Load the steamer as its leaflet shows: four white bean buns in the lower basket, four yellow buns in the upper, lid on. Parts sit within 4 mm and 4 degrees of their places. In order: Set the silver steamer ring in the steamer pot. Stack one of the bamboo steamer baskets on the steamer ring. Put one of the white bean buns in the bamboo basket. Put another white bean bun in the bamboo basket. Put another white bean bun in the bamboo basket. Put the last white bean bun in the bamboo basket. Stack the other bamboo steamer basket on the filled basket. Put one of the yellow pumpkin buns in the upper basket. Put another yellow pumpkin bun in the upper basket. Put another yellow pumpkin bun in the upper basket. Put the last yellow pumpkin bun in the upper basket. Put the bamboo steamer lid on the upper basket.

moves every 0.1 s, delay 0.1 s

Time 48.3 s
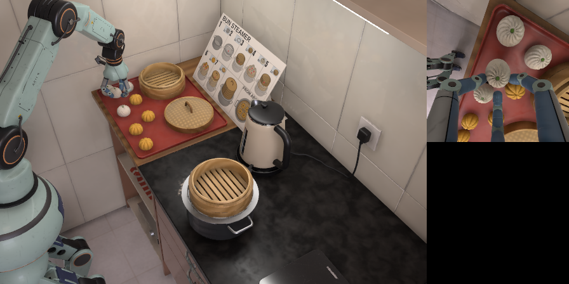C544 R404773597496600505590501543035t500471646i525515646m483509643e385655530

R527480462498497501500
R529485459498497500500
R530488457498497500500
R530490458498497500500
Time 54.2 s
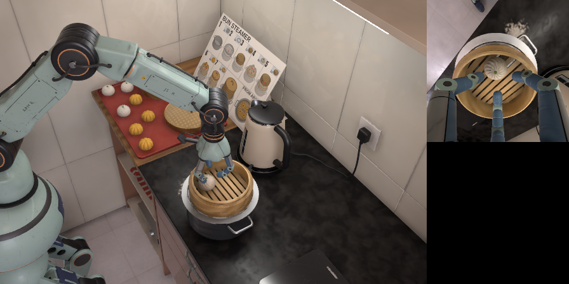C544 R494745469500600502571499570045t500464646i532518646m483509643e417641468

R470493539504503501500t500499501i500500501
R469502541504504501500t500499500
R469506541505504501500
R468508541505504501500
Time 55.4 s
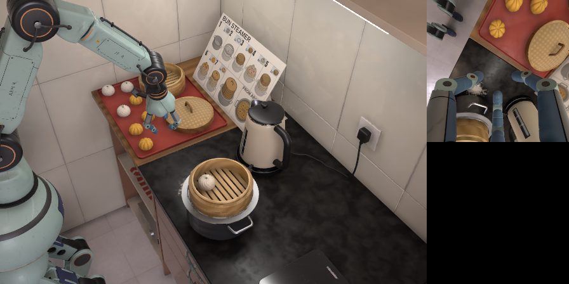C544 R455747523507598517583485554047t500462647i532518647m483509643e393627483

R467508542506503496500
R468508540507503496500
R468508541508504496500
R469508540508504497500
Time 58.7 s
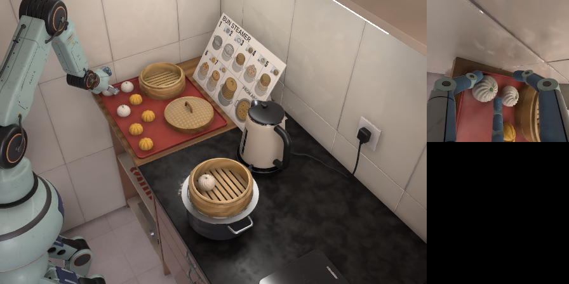C544 R388780617516566574591462514062t500461647i534519647m467519647e377658536

hold
R500500500
hold
Rt500505500i495497500m505498500
hold
Rt500505500m505497500
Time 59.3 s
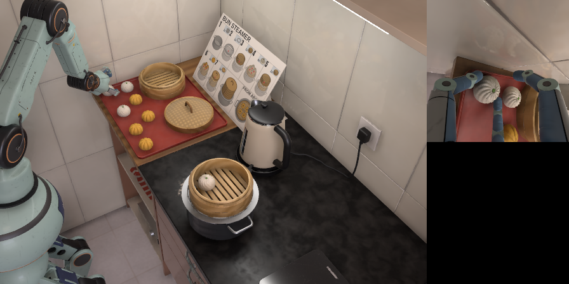C544 R388781618516565574591462514060t500462647i533519647m467519647e377659537

Rt500501500i499500500m501499500
Rt500504498i496498498m505496498
Rt500508498i492495497m509493497
Rt500510497i490494496m511492496
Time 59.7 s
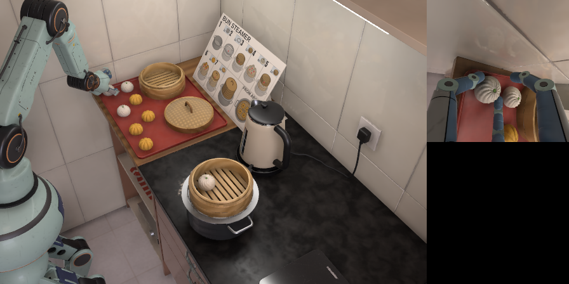C544 R388781618516565574591462514052t500465646i528516646m470519647e377659537

hold
Rt500509498i494497499m510490497
Rt500509498
Rm508489497
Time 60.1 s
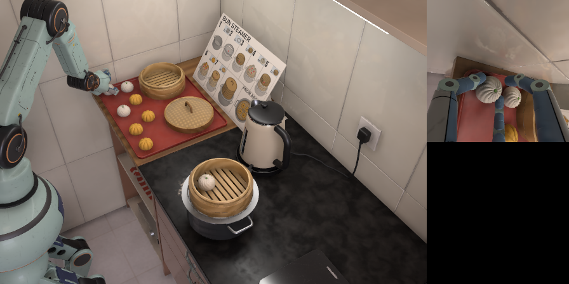C544 R388781618516565574591462514042t500467646i519511643m474519646e377659537

R501498499
R504487495500501500500
R507475488501502500500t500506499i502501501m504491498
R514473476501504500500t500504499i504502501m502492498
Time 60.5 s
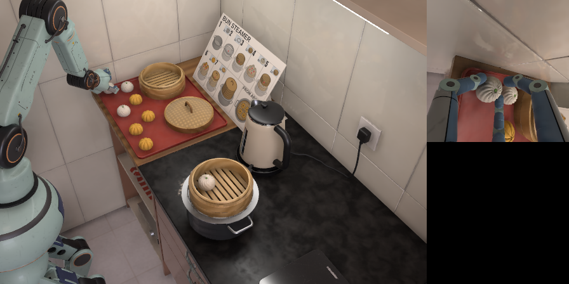C544 R389777616516565574592462513039t500469646i517510643m475518646e377657535

R521476465499506501500t500503499i505503501m501493498
R525482460498507501500t500502499i505503501m500495499
R526485458498508501500
R526487456498509501500t500506499i498499500m506494498
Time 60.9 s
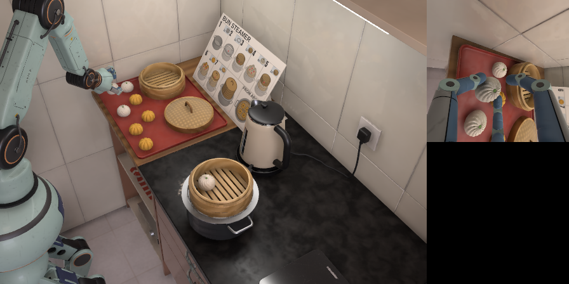C544 R399767600522566572593463505044t500467646i522513644m472515646e380646525

R526488456497510501500t500508498i495497499m509493497
R526488456497510501500t500508498
R526488456497510501500t500509498i495497499m510492497
R527489456497511501500t500508498i498499499m507492497
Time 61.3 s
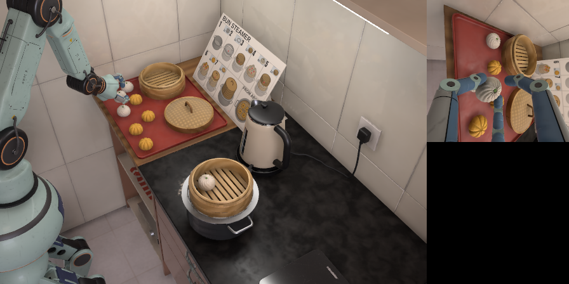C544 R410761581531569566593465493040t500469646i519511644m474516646e383637513

R528489456497511501500t500505499i502501501m504493499
R529489456497512502500t500503499i504503501m502494499
R530489457497512502500i505503502m501495499
R532489459496513501500t500502500i505503502m501496500
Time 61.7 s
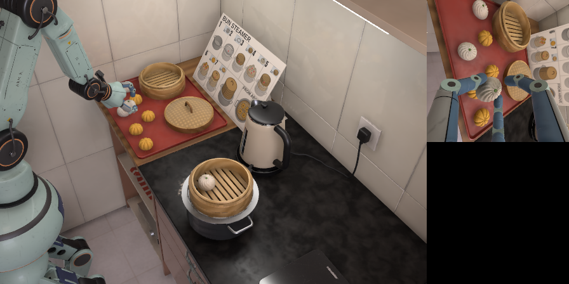C544 R422757561539572557592467479040t500469646i520512644m474516647e384630501

R534489460496513501500t500502500m501497500
R534489462497513501500t500501500i503502501m501498500
R535489461498513501500
R534489461499513500500i502501500m502499499
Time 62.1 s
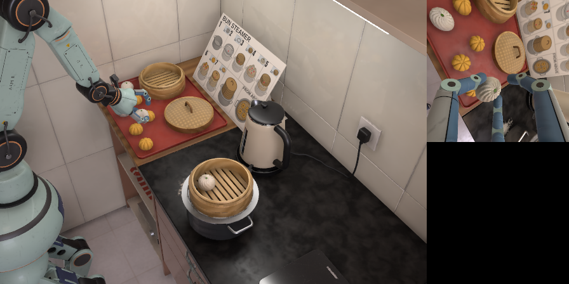C544 R437752543547575546587468463045t500468647i524514646m472516647e384625489

R533490461499513499500
R533489459499514498500
R532489459499514498500
R532489459500513497500t500503499i499499500m503496499
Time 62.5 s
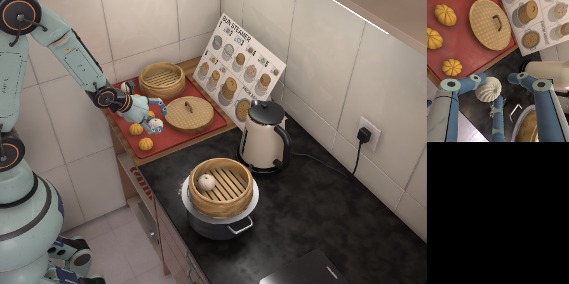C544 R451747525556575536578467448047t500468647i525515646m472517647e383622481

R533489459500513496500i498498499m504496498
R535488461500513496500t500504499i497498499m505495498
R537488462501513496500
R537489464501512496500
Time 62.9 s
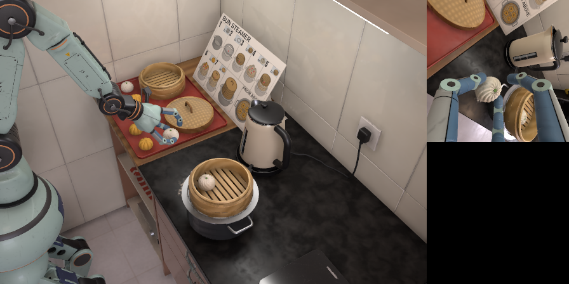C544 R465742507565572525565464433044t500468647i523513645m473517647e383621476

R539489464500512496500
R540489465500511497500
R541489465500511497500t500503499m503496499
R540490465500511497500i501501500
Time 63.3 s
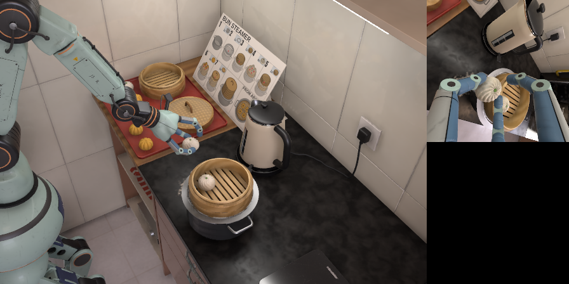C544 R482737491572568515552462423044t500468647i523513645m473517647e387622473

R539490465500510497500m502496499
R540491464500510498500
R540493465500509498500t500504499i499500500m504495499
R538497467500508497500t500505499i498499500m505495499
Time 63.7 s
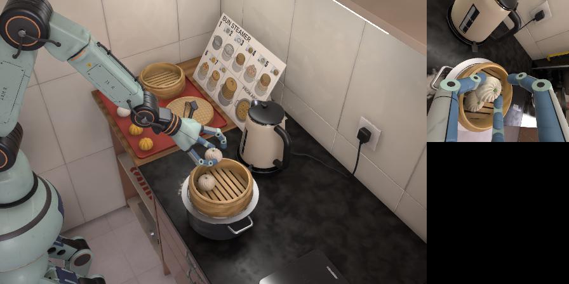C544 R499733476575566504539461416045t500468647i523514645m472517647e394625471

R536501468501508498500i497498500m506494498
R527510475501506500500
R517518484500504501500t500504499i501500500m504495498
R509514492t500503499m502496499
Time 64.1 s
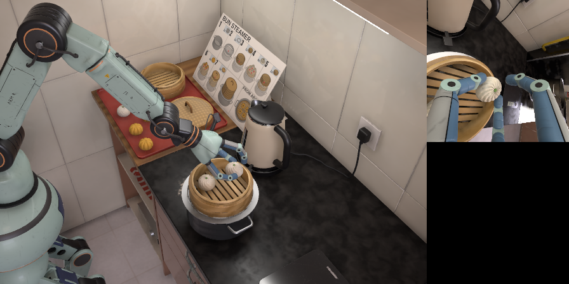C544 R512736463576565498530462413042t500468647i521512645m473516647e404630467

R503504497500501500500t500502499i503502500m501497499
Ri503502501
hold
Rt500504499i499499500m504496499
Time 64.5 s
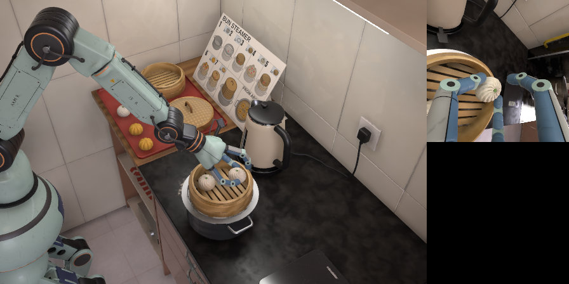C544 R514738462575566496529462412046t500468646i524514646m472517647e407633467

Rt500506499i495497499m507494498
Rt500507498i494497498m508493497
Ri496498499
R500502500t500504499i501500500m504495498
R500512500t500503499i503502501m502495499
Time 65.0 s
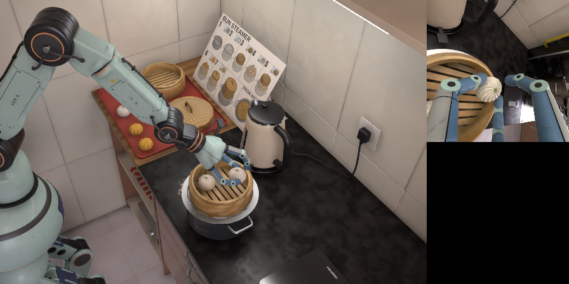C544 R514738462575566496529462412040t500469646i519511644m474517646e407633467

R499521500t500502500i504502502m501496500
R499525500i504502501
R500523500t500502500m501497500
R500520500i502501500
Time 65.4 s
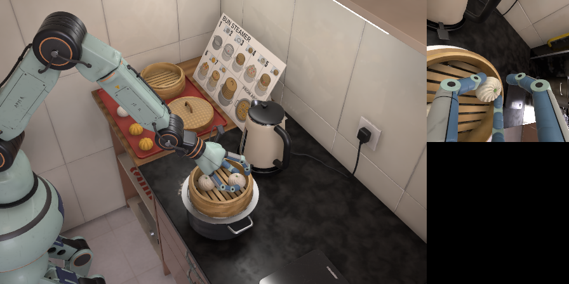C544 R514745462575566496529462412044t500468647i523513646m472516647e411636467

R499515500t500502499m502498499
R499508500
Ri501501500
hold
